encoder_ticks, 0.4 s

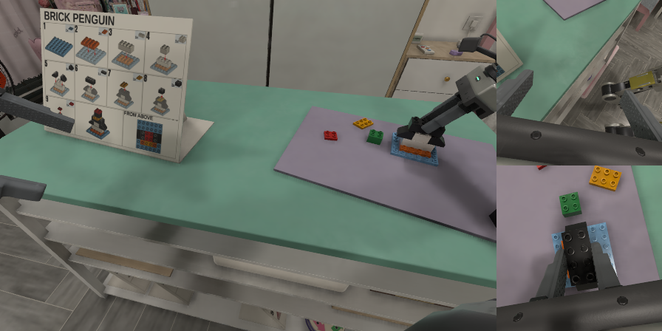R joints -32 79 52 76 -78 91 -59, 366 -582 83, 39 31 -87, 63 -77 1, 30. L joints 61 41 -32 104 -69 90 -41, 413 100 182, -8 -78 -62, -99 16 -7, 110. Torso joints 275. Base. Camera 116 -32 355, 68 -30 -67, -40 -92 0
1680,2949,2641,2909,1162,3084,1376,30,2739,2519,1680,3235,1261,3074,1579,110,275,0,0,2048

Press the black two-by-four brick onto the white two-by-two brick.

1670,2955,2595,2892,1176,3056,1361,0,2744,2513,1676,3230,1258,3075,1581,110,274,0,0,2048
